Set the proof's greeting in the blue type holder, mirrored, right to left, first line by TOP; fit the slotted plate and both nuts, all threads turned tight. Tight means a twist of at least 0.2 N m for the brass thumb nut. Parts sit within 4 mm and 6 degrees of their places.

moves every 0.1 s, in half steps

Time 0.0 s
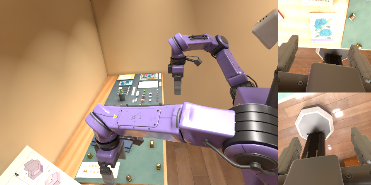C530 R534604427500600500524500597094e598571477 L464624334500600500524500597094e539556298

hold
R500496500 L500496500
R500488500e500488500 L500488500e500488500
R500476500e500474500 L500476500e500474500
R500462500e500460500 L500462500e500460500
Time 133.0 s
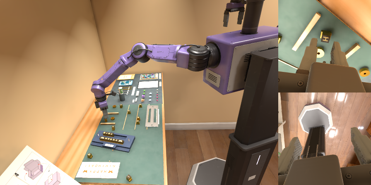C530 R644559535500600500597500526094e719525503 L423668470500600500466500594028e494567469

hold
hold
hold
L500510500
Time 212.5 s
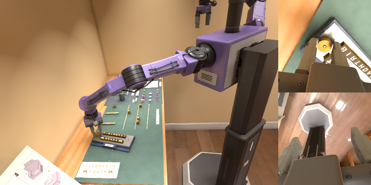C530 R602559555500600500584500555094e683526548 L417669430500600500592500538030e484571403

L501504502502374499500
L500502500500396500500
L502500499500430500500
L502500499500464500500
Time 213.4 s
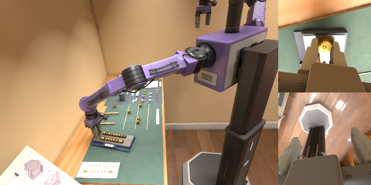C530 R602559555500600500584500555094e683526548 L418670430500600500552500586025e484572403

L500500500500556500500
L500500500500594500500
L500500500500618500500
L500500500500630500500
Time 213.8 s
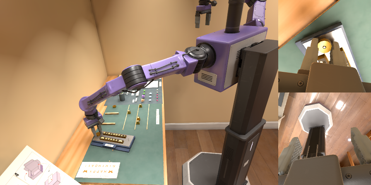C530 R602559555500600500584500555094e683526548 L417670430500600500587500550025e484572403

L500500500500636500500
L500500500500638500500
L500500500500638500500
L501500502500638500500
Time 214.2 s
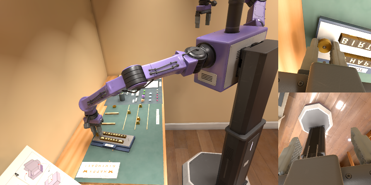C530 R602559555500600500584500555094e683526548 L417670430500600500597500475025e484572403

L501500502500638500500
L500500500500638500500
L500500500500638500500
L500500500501638502500
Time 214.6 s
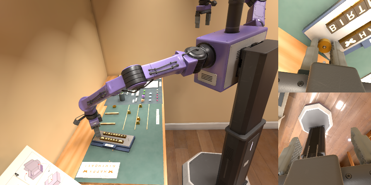C530 R602559555500600500584500555094e683526548 L417670430501600500530500405025e484572404

L500500500501636502500
L500500500501636502500
L500500500500638500500
L500500500500638500500
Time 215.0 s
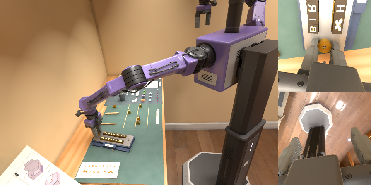C530 R602559555500600500584500555094e683526548 L417670430500600500445500417025e484572403

L500500500500638500500
L500500500500638500500
L500500500500638500500
L500500500500638500500
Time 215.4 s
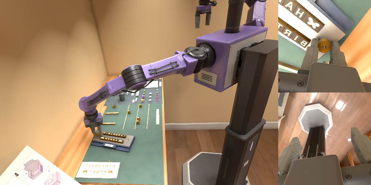C530 R602559555500600500584500555094e683526548 L417670430500600500400500491025e484572403

L500500500501638502500
L500500500501636502500
L500500500500636500500
L500500500500626500500
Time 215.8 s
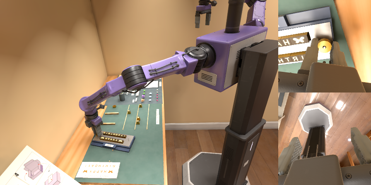C530 R602559555500600500584500555094e683526548 L418670430500600500430500572025e484572403

L500500500500604500500
L500500500500572500500
L500500500500536500500
hold
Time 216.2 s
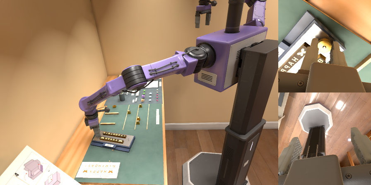C530 R602559555500600500584500555094e683526548 L418670430500600500475500597025e484572403

L500500500500502500500
hold
hold
L500500500500500500510
L500500500500500500505
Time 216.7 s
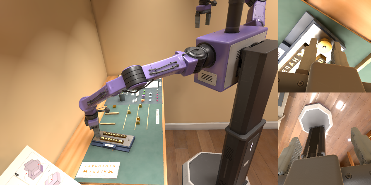C530 R602559555500600500584500555094e683526548 L417670430500600500476500597035e484572403

hold
hold
L500498500500480500500
L500494500500448500500
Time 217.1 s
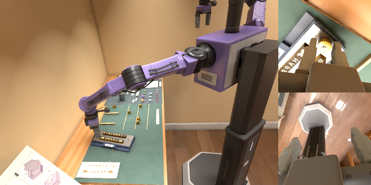C530 R602559555500600500584500555094e683526548 L417670430500600500473500596030e484572403

L500492500500412500500
L500496500500388500500
L502498499500376500500
L500500500500372500500
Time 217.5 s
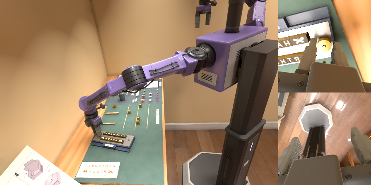C530 R602559555500600500584500555094e683526548 L417669430500600500420500560030e485572403

L500500500500370500500
L500500500500370500500
L500500500500370500500
L500500500500370500500
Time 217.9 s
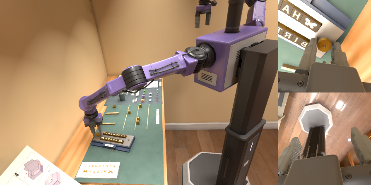C530 R602559555500600500584500555094e683526548 L417669430500600500402500480030e485572403

L500500500500370500500
L500500500500370500500
L500498500500370500500
L500498500500370500500
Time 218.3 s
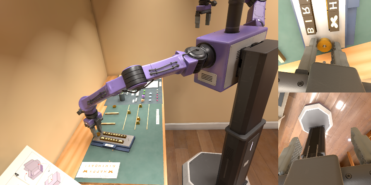C530 R602559555500600500584500555094e683526548 L417669430500600500450500413030e484572403

L502500499500370500500
L502500499500370500500
L500502500500372500500
L500506500500372500500
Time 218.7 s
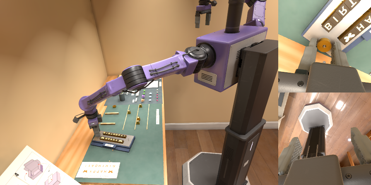C530 R602559555500600500584500555094e683526548 L418669430500600500532500405030e485572402

L500506500500382500500
L500504500500402500500
L500500500500432500500
L500500500500466500500
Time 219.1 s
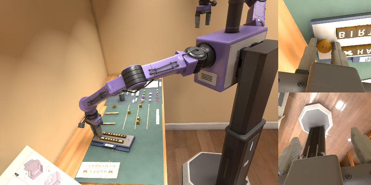C530 R602559555500600500584500555094e683526548 L417670430500600500583500444030e484572403

L500500500500488500470
hold
hold
hold
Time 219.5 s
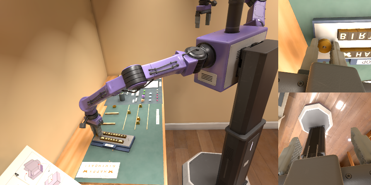C530 R602559555500600500584500555094e683526548 L417670430500600500586500449025e484572403

L500500500500520500500
L500500500500554500500
L500500500500590500500
L500500500500614500500
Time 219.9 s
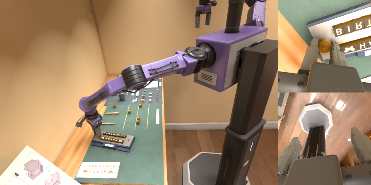C530 R602559555500600500584500555094e683526548 L417670430500600500567500426025e484572403

L500500500500626500500
L500500500500632500500
L500500500500634500500
L500500500500632500500
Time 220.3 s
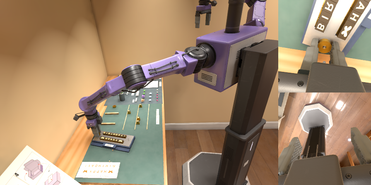C530 R602559555500600500584500555094e683526548 L417670430500600500479500402025e484572404

L500500500500632500500
L500500500501632502500
L500500500501634502500
L500500500500634500500
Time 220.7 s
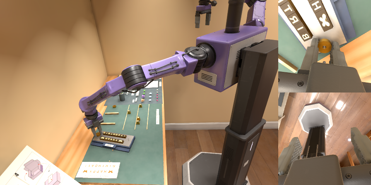C530 R602559555500600500584500555094e683526548 L417670430500600500412500452025e484572403

L500500500500632500500
L500500500500632500500
L500500500500632500500
L500500500500632500500
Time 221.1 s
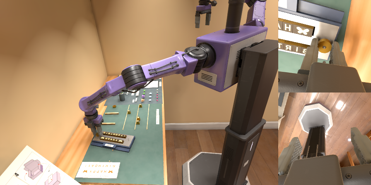C530 R602559555500600500584500555094e683526548 L417670430500600500407500536025e484572404

L500500500501622502500
L500500500501602502500
L500500500500570500500
L500500500500538500500
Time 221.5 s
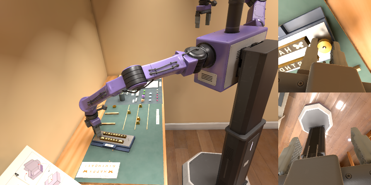C530 R602559555500600500584500555094e683526548 L417670430500600500439500579026e484572403

hold
hold
hold
L500500500500520500500
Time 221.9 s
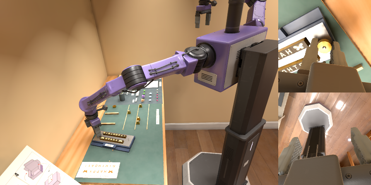C530 R602559555500600500584500555094e683526548 L417670430500600500445500583026e484572403

L500500500500536500500
L500500500500534500500
hold
hold
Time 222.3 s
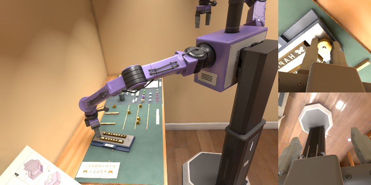C530 R602559555500600500584500555094e683526548 L417670430500600500460500591025e484572403

hold
L500498500500520500500
L500498500500536500500
L500500500500532500500
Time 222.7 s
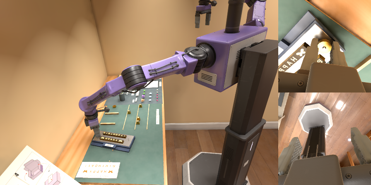C530 R602559555500600500584500555094e683526548 L417670430500600500473500596025e484572403

hold
L503500501
hold
hold
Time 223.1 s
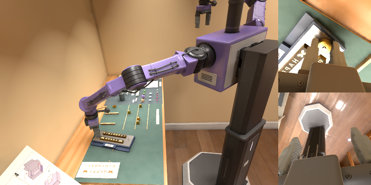C530 R602559555500600500584500555094e683526548 L417670430500600500476500597024e484572403

L502500499500498500510
L502500499500500500506
hold
hold
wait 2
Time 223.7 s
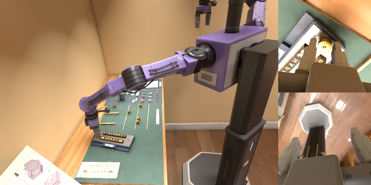C530 R602559555500600500584500555094e683526548 L417670430500600500477500597030e484572403

L500498500500492500500
L500494500500462500500
L500492500500428500500
L500494500500396500500
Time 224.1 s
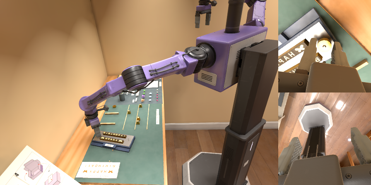C530 R602559555500600500584500555094e683526548 L417669430500600500449500586030e485572402

L500496500500380500500
L500498500500370500500
L500500500502368499500
L500500500502368499500
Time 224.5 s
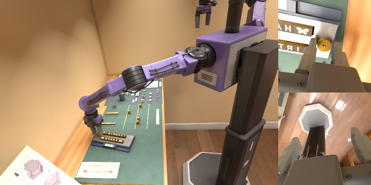C530 R602559555500600500584500555094e683526548 L417669430500600500402500520030e485572402

L500500500500368500500
L500500500500368500500
L500500500500368500500
L500500500500368500500
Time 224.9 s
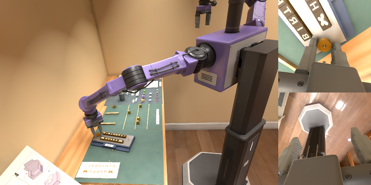C530 R602559555500600500584500555094e683526548 L417669430500600500421500439030e485572403

L500500500500368500500
L500504500500368500500
L500506500500370500500
L500506500500388500500
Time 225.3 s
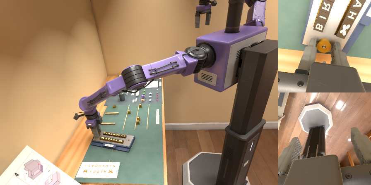C530 R602559555500600500584500555094e683526548 L417670430500600500494500400030e484572403

L501502502500414500500
L503500501500450500500
L502500499500478500470
L500500500
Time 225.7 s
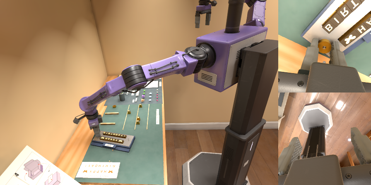C530 R602559555500600500584500555094e683526548 L418670430500600500524500403024e484572403

hold
hold
L500500500500504500500
L500500500500520500500
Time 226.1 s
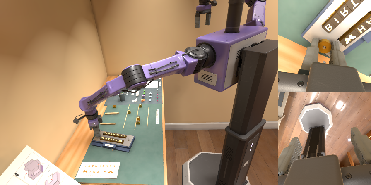C530 R602559555500600500584500555094e683526548 L418670430500600500524500403024e484572403

L500500500500534500500
L500500500500532500500
hold
hold
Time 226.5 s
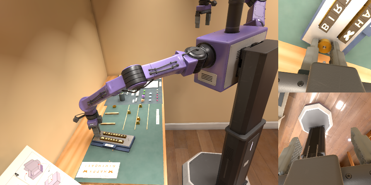C530 R602559555500600500584500555094e683526548 L417670430500600500508500400024e484572403

hold
L500500500500502500510
L500500500500502500506
hold
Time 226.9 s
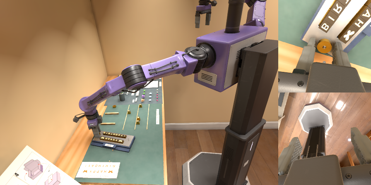C530 R602559555500600500584500555094e683526548 L417670430500600500508500400030e484572403

hold
L500496500
L500482500
L501468502
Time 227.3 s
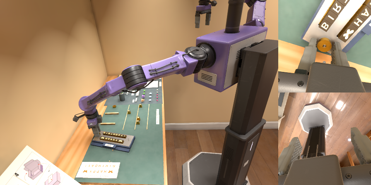C530 R602559555500600500584500555094e683526548 L417668430500600500507500400030e484572403

L503472514
L508486531500500500510
L513496566
Re501500502 L517500599500502500500e483488545
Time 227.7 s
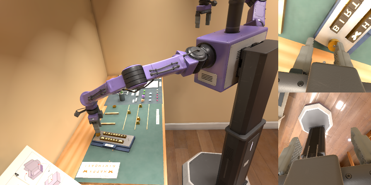C530 R602559555500600500584500555094e683526548 L419665438500600500507500400040e485571402

L520500619
L524500624
L524498628
L523498626
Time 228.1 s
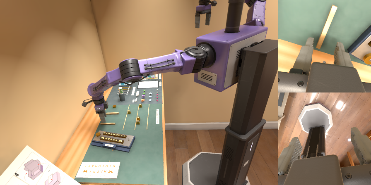C530 R602559555500600500584500555094e683526548 L423665462500600500506500400040e481568415

L523500626
L523500626
L523500626500502500500
L522500624
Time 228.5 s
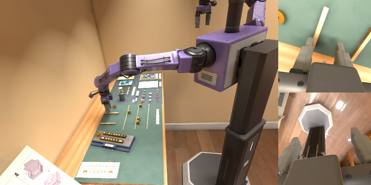C530 R602559555500600500584500555094e683526548 L427666486500600500506500400040e479568432

L522506624
L521512616
L517518590
L511516558
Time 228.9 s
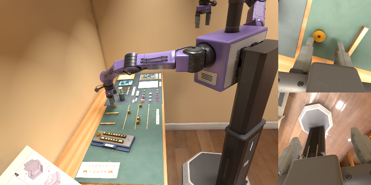C530 R602559555500600500584500555094e683526548 L431668506500600499505499400040e482573450

L504512526
L501504508
hold
L500498500
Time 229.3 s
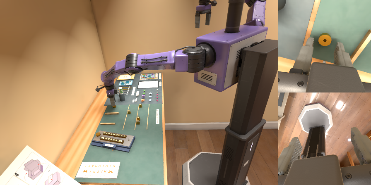C530 R602559555500600500584500555094e683526548 L432669508500600500505500400040e483575454

hold
L500502500
L501512497
L501522497500502500500
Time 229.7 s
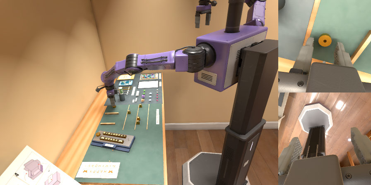C530 R602559555500600500584500555094e683526548 L432670508500600500505500400040e483576454

L501530497
L502532499
L500524500
L498514501500500500460
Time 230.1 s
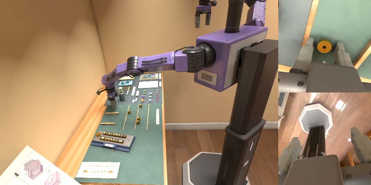C530 R602559555500600500584500555094e683526548 L432675507500600500505500400040e484580456

L500506500
hold
hold
L500496500
L500476500
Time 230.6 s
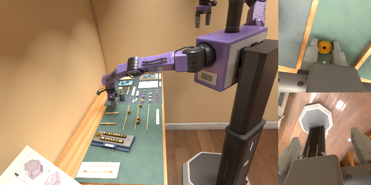C530 R602559555500600500584500555094e683526548 L432676507500600500505500400026e484580456

L499450498500498500500
L505438485500490500500
L513444467500478500500
L524466429500456500500
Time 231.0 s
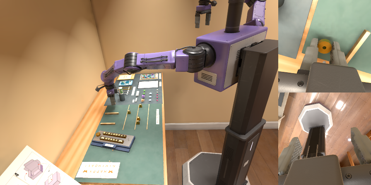C530 R602559555500600500584500555094e683526548 L432666505500600500511500401026e481572449

L533484397500436500500
L542498375499422498500
L548500368499416498500
L549500365499414498500
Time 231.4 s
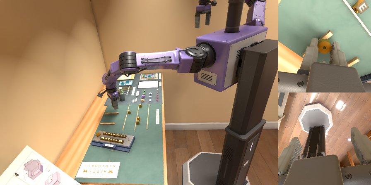C530 R602559555500600500584500555094e683526548 L439664484499600500554500416026e479564425

L550500367499414498500
L548502368499414498500
L549504370499414498500
L549504370499414498500e606620352
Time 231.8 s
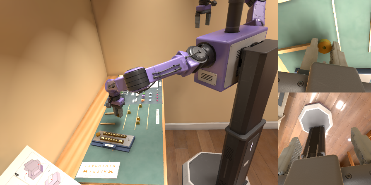C530 R602559555500600500584500555094e683526548 L448664460500600501590500457026e489575394

L547502366499412498500e618596377
L545500361497412499500
L543500361496412500500
L544500365496414500500
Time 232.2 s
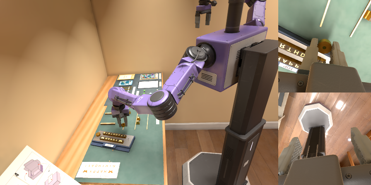C530 R602559555500600500584500555094e683526548 L457664435500600501599500511026e511590374

L542502370497418499500
L531504398497438499500
L521504432497458499500
L510504466497480499500
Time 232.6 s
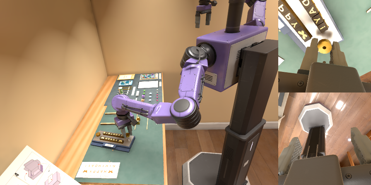C530 R603559555500600500584500555094e683526548 L463665416500600501586500551026e529594366

hold
hold
hold
hold
